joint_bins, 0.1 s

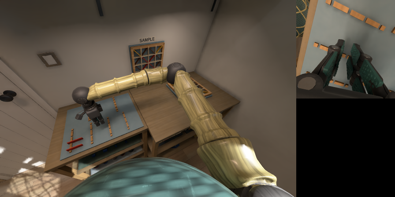R joints 93 2 85 106 91 85 -12, 516 268 897, 0 0 -100, 90 43 0, 17. Torso joints 603. Base. Camera 132 -9 1454, 71 -8 -70, -11 -99 0

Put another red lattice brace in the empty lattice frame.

128 119 128 122 129 128 136 39 128 128 128 128
